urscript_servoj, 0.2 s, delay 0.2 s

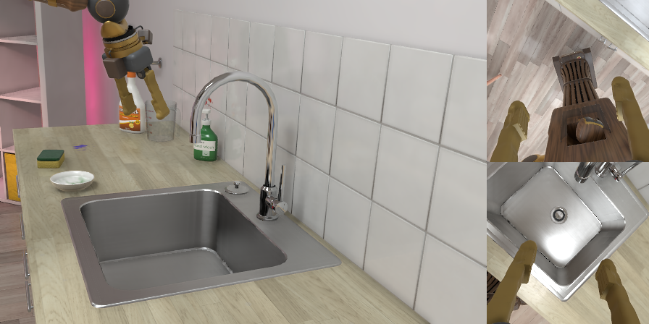R joints 147 -11 -61 96 49 -62 -53, 444 -494 1213, 32 -16 -93, -28 -96 7, 74. L joints 154 -15 31 43 -2 -107 34, 433 -12 1354, 0 0 -100, 0 -100 0, 100. Torso joints 420. Camera -490 -1005 1439, 91 30 -30, 32 -95 4
servoj([2.5699, -0.1936, -1.0731, 1.6731, 0.8627, -1.0786, -0.9313]) # right
rq_move(67) # right
servoj([2.6888, -0.2625, 0.5480, 0.7494, -0.0420, -1.8641, 0.5896]) # left
rq_move(0) # left
set_torso([0.420])

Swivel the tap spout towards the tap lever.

servoj([2.4198, -0.1664, -0.9121, 1.6837, 1.3018, -0.5559, -0.9048]) # right
rq_move(88) # right
servoj([2.6885, -0.2634, 0.5483, 0.7473, -0.0417, -1.8658, 0.5902]) # left
